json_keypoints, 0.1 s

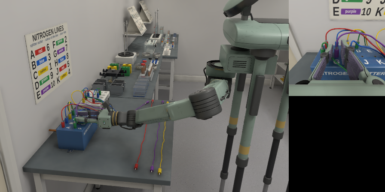R 841 185 891, 100 1 -5, 1 -100 0, 22. Base. Camera 417 1201 1443, 12 -91 -38, -99 -14 1
{"arm": {"points": [721.4, 183.6, 897.3, 841.1, 205.4, 891.4, 841.5, 163.6, 891.5]}, "base": [0.0, 0.0, 0.000]}

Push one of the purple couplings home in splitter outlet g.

{"arm": {"points": [697.7, 182.5, 903.2, 817.4, 204.5, 897.0, 817.7, 162.6, 897.0]}, "base": [0.1, 0.1, 0.000]}
